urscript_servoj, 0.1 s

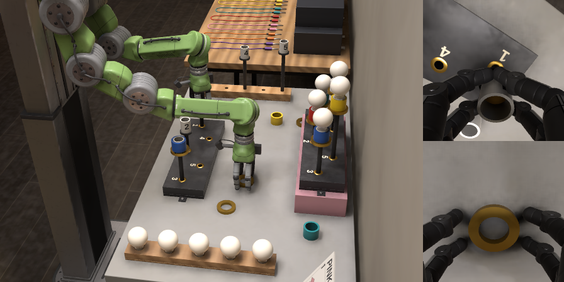R joints -12 11 32 40 150 99 71, 538 -104 15, 0 0 -100, 0 100 0, 63, tips 18 -39 146, 18 39 146, -18 39 146, -18 -39 146. L joints -9 -42 57 87 45 -126 -7, 349 156 104, 1 0 -100, -50 87 0, 0, tips 20 6 143, 18 -7 143, -18 -10 144, -18 14 145. Torso joints 801. Base. Camera 737 -1520 1121, -17 81 -56, 98 18 -4
servoj([-0.2021, 0.1876, 0.5517, 0.6965, 2.6117, 1.7267, 1.2432]) # right
rq_move(128) # right
set_thumb([0.018, -0.039, 0.146]) # right
set_index([0.018, 0.039, 0.146]) # right
set_middle([-0.018, 0.039, 0.146]) # right
set_ring([-0.018, -0.039, 0.146]) # right
servoj([-0.1506, -0.7351, 0.9932, 1.5136, 0.7798, -2.2033, -0.1186]) # left
rq_move(255) # left
set_thumb([0.020, 0.006, 0.143]) # left
set_index([0.018, -0.007, 0.143]) # left
set_middle([-0.018, -0.010, 0.144]) # left
set_ring([-0.018, 0.014, 0.145]) # left
set_torso([0.801])
set_base([0.000, 0.000, 0.0000])

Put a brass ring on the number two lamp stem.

servoj([-0.2016, 0.2091, 0.5333, 0.6810, 2.6176, 1.7138, 1.2492]) # right
rq_move(127) # right
set_thumb([0.018, -0.040, 0.146]) # right
set_index([0.018, 0.040, 0.146]) # right
set_middle([-0.018, 0.040, 0.146]) # right
servoj([-0.1426, -0.7040, 0.9467, 1.4875, 0.7496, -2.1510, -0.1576]) # left
set_thumb([0.018, -0.004, 0.138]) # left
set_index([0.018, 0.010, 0.134]) # left
set_middle([-0.018, 0.011, 0.134]) # left
set_ring([-0.018, -0.010, 0.134]) # left
set_torso([0.800])
set_base([0.000, 0.000, -0.0001])
